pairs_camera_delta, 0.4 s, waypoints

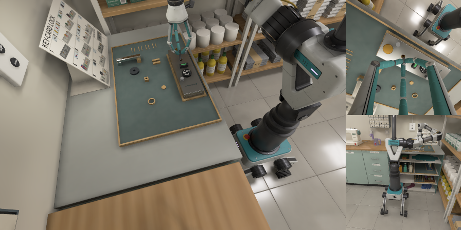R 31 -293 783, 10 56 82, 23 79 -57, 5, tips 0 -7 199, 8 5 200, -9 4 200. Base. Camera 1466, -7 -53 -84

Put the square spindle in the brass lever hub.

position x=+5 y=-2 z=+4 rotation rx=+1.1 ry=+0.3 rz=+0.9 grip=-5 thumb thumb_x=+0 thumb_y=+3 thumb_z=-2 index index_x=-7 index_y=-3 index_z=-3 middle middle_x=+7 middle_y=-3 middle_z=-3 | base forward=+0 left=+0 turn_left=+0.0
